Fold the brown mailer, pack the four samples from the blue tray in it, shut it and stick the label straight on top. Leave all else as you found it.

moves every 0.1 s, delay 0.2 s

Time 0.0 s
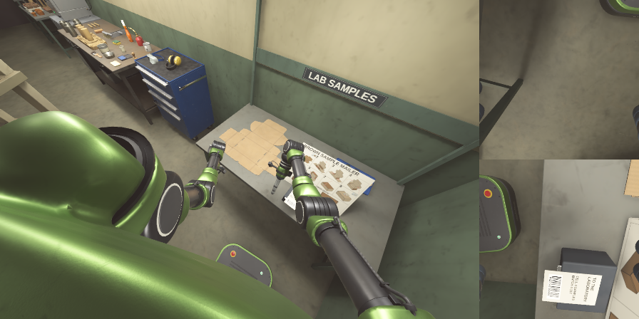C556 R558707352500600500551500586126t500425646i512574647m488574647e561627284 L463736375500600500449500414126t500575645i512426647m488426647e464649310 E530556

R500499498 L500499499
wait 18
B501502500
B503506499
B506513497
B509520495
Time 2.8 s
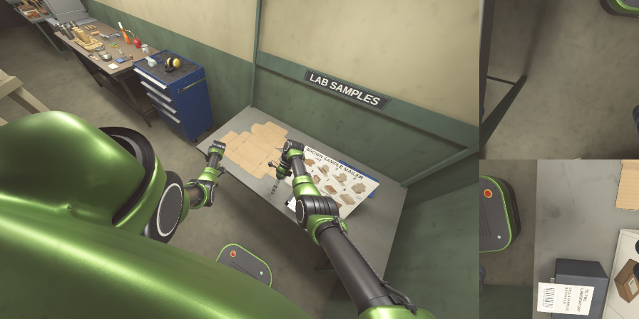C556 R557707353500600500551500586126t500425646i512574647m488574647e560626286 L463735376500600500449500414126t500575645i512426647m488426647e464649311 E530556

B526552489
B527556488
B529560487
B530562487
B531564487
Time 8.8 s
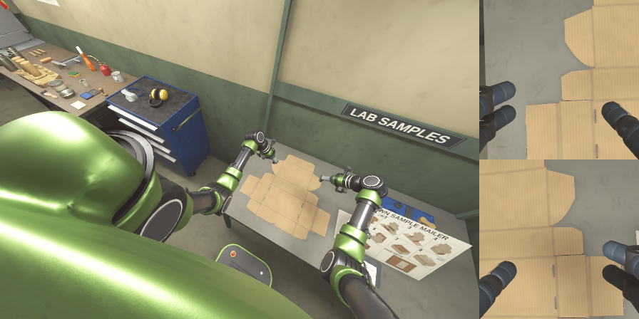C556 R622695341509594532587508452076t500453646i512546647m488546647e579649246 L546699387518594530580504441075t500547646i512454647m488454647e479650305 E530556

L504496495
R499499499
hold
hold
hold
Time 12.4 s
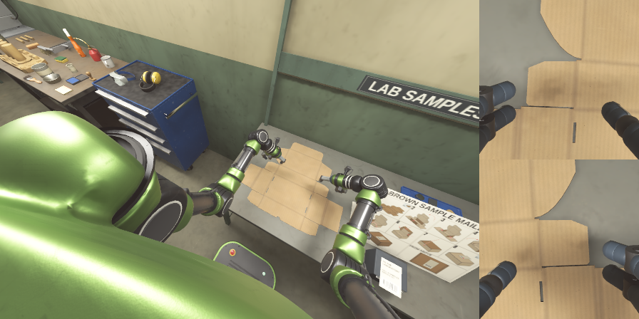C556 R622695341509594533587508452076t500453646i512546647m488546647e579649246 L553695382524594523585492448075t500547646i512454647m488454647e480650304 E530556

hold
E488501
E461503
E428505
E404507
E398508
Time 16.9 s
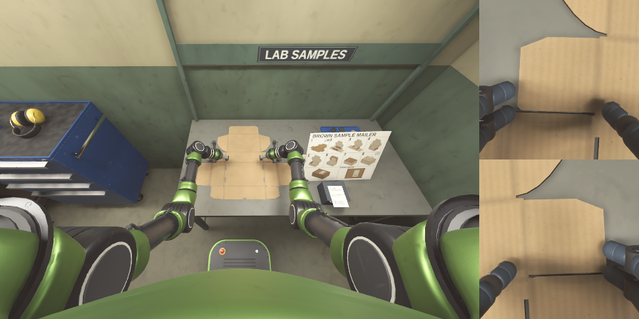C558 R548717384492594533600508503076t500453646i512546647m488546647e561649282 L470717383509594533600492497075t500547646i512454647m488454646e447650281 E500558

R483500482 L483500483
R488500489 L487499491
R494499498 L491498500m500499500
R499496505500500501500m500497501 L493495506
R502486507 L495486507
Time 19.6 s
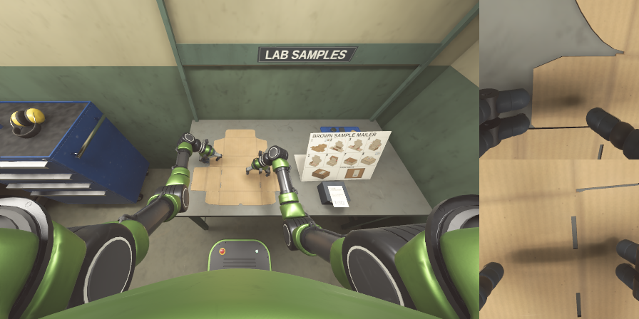C558 R528714357499600504600501500099t500442646i512557647m488558647e555654268 L460717383517598504598483499045t500531632i512469634m488469633e442642296 E500558

R499516497 L501499498500500500500t500505500i500498499m500498499
R501512498 Li500495500m500495500
R501509499
Rt500499500m500499500
hold
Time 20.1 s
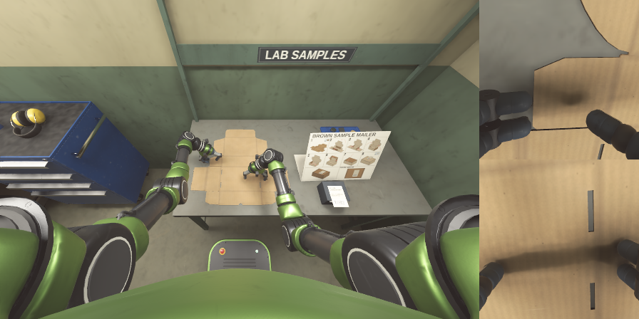C558 R526718354501600500600499499100t500442646i512558646m488559646e554654269 L460718383518598500598482499042t500530629i512471631m488471631e441638302 E500558

hold
Rm500498500
Rt500499500 L500499500
Rm500498501
Rt500498500i500500501 L500499501
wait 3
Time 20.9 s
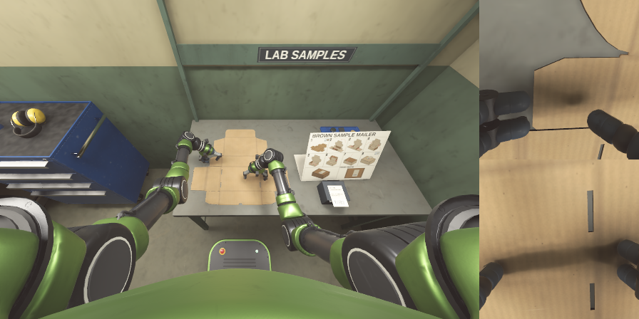C558 R526718355501600500600499499100t500441645i512558646m488559646e554654269 L460718384518598500598482499044t500531630i512470631m488470631e441638303 E500558

Rm500497501 L500500500
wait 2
L500507500
L500513500
L502513500
L504508500
Rt500498500 L508502500
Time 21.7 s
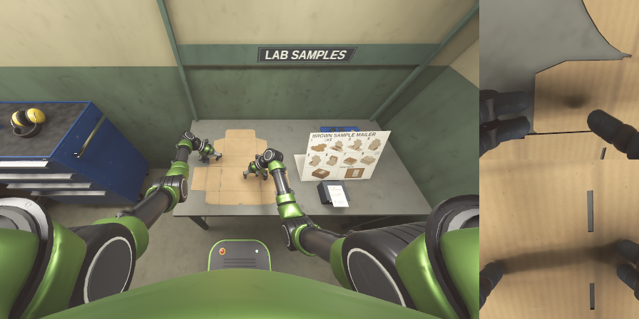C558 R526718355501600500600499499100t500441645i512558646m488559646e554654269 L460720384518598500598482500044t500531630i512470631m488470631e441637304 E500558

L511499500
L510497500
Rt500497500m500496501 L507494500
Rm500496501 L506487500i500503499
Ri500500501 L507480499i500504499m500504499
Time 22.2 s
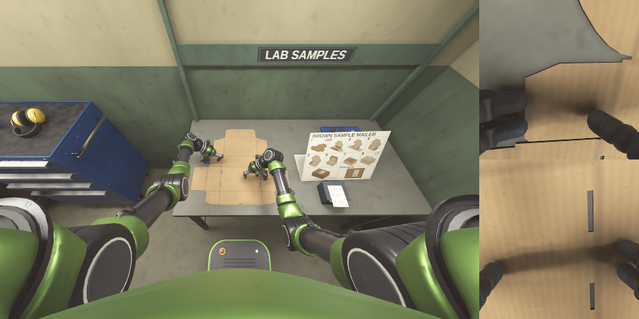C558 R526718355501600500600499499100t500441645i512558646m488559646e554654269 L462721384518598500598482500046t500531630i512467631m488467631e442636305 E500558

L511473499i500505499m500505499
L516469499i500506499m500506499
Rm500495501 L523468499i500507498m500507498
L530470498i500508498m500508498
L537476498i500508498m500508498
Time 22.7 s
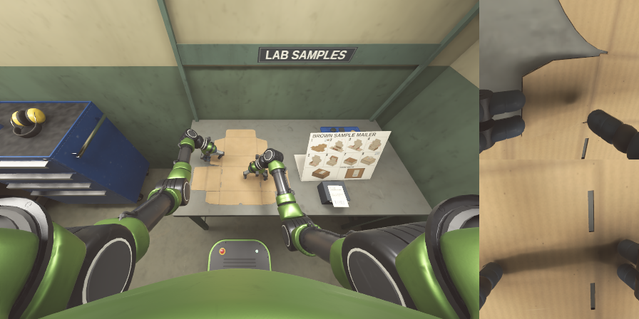C558 R526718355501600500600499499101t500441646i512558647m488559647e555654269 L464713384518598500598482500048t500531630i512466631m488466631e443639301 E500558

L542483498i500507499m500507499
Rm500495501 L544493499m500505500
Rt500498500m500495501 L544502499i500502501m500502501
Rm500495501 L540514499i500500502m500500502
Rt500499500 L536525499i500498502m500498503
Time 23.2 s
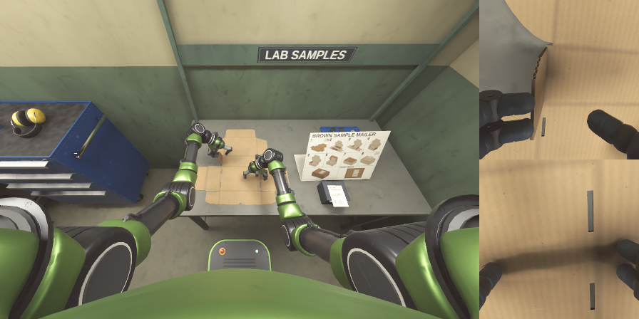C558 R526718355501600501600499499101t500440646i512558647m488558647e554654269 L477703384517598500598483499039t500531630i512474628m488474628e448641299 E500558

L531535499i500496503m500496503
L527539499i500495502m500495502
Ri500501500 L520534500m500496501
L514523499i500497500m500496501
Rt500500501 L509494500
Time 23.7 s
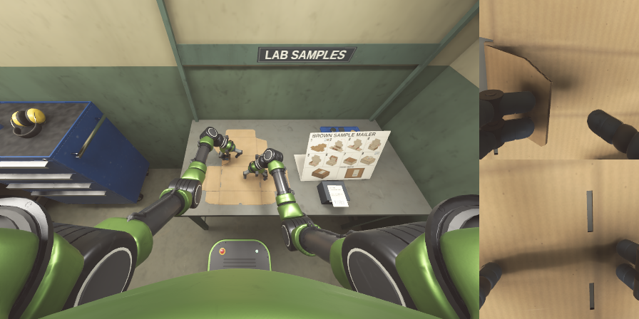C558 R526718355501600500600499499101t500440645i512558647m488558647e554654269 L492712384518598500598482500041t500531630i512473631m488473631e454639302 E500558

L505467499
L494450495m500499500
Ri500501500 L481448490
Rt500502500i500498500m500496500 L466455485m500500499
Rt500507501i500494501m500493501 L456464480m500501499
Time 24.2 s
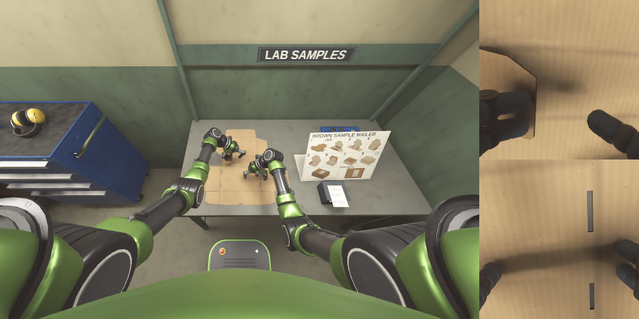C558 R526718355501600500600499499101t500440646i512558647m488558647e554654269 L495709384518598500598482499044t500531630i512470631m488469632e455640300 E500558

Rt500512501i500490501m500490501 L448478475
Ri500491501 L444491470
Rt500509501i500493501m500492501 L442501467
Rt500506501i500495501m500494501 L442507467
Rt500504500i500496501m500496501 L442513469
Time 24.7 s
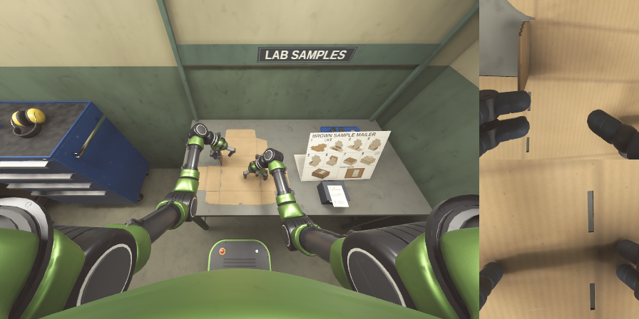C558 R526718355500600500600500499099t500442646i512557646m488558646e554654269 L479696376518598501598482500044t500531630i512470631m488470631e448647289 E500558

Rt500503500i500498501m500497501 L443519472
Rt500502500m500498501 L443524474
Ri500499501 L444527475
Rt500501501 L446529476
Rt500500501m500498501 L450530478
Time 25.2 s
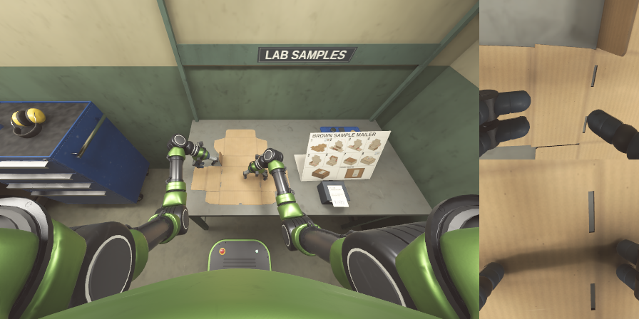C558 R526718355501600500600499499099t500442645i512558646m488558646e554654269 L455702364519598501598481500044t500531630i512470631m488470631e442651279 E500558

L462533482
Ri500499500m500499500 L475534488
L488526493
hold
hold
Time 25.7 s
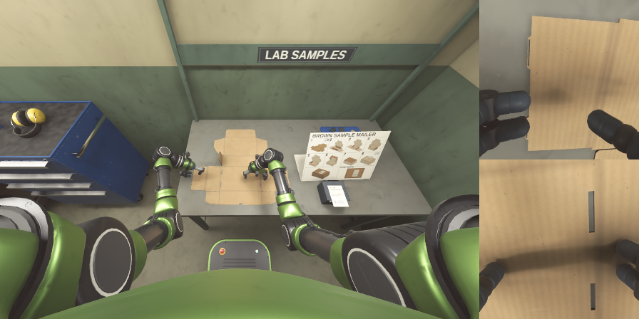C558 R526718355500600500600500499099t500442646i512558647m488558646e554654270 L437714356519598500598481499044t500531630i512470631m488470631e437652275 E500558

Ri500500501 L500501500
hold
hold
Rt500499500 L502507501
L504513502
L506513502
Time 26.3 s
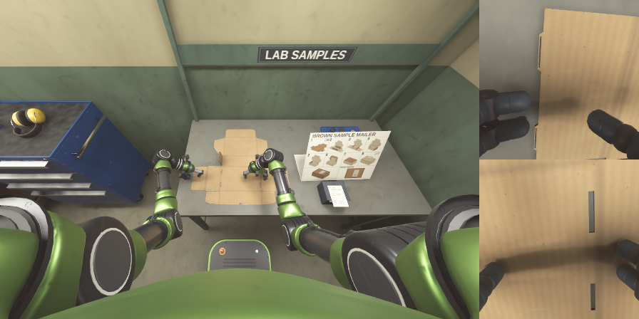C558 R526718355500600500600500499099t500442646i512558646m488558646e554654269 L435718355518598500598482500044t500531630i512470631m488470631e437652275 E500558

L507508501
L510502500
L512500499
L510497500
L507493500
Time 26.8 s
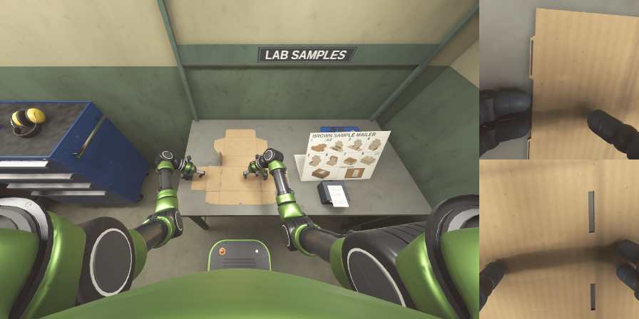C558 R526718355500600501600500499099t500442646i512558646m488558646e554654269 L437722355518598500598482499044t500531630i512470631m488470631e437652276 E500558

L506487500i500503499
L507479500i500505499m500505499
L511472500
L515468500i500507498m500507498
L522467499m500508498
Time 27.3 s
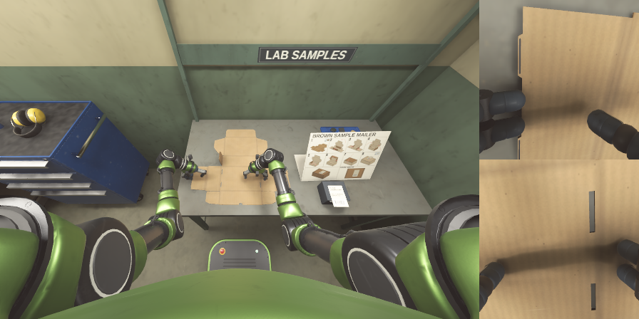C558 R526718355500600501600500499099t500443646i512558646m488559646e555654269 L440718356518598500598482500048t500531630i512466632m488466631e438653274 E500558

L526468499i500508498
L526472499i500508498m500509498
L519478499i500508498
L501485498i500504499m500504499
L483490494i500498501m500498501
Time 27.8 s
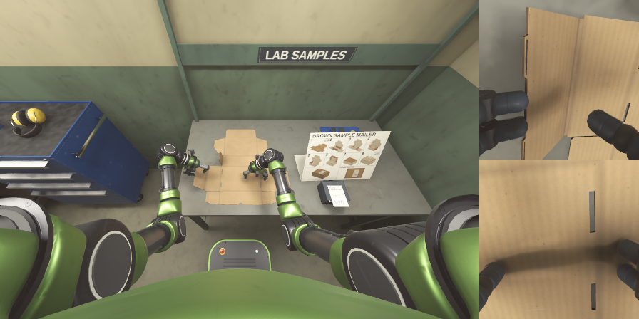C558 R526718355500600501600500499099t500442646i512558646m488559646e555654270 L445706356517598500598483500045t500531630i512469630m488468630e441654272 E500558

L484499477i500496502m500496502
L495508457m500496501
L513515443
L525518440i500499500
L536520444
